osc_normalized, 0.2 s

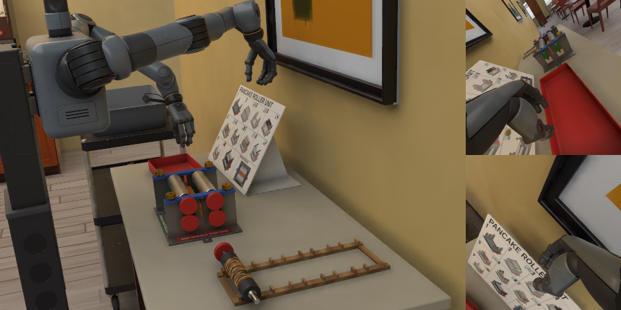R 658 125 314, -36 0 -93, 93 11 -36, 27, tips 17 25 124, 25 69 125, 6 69 124, -15 69 121. L 423 264 105, 1 -1 -100, -16 99 -1, 34, tips 17 -21 124, 26 -72 125, 6 -72 124, -13 -40 67. Base. Camera -101 -1621 666, 34 89 -31, 92 -37 -8

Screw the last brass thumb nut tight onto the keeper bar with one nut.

done
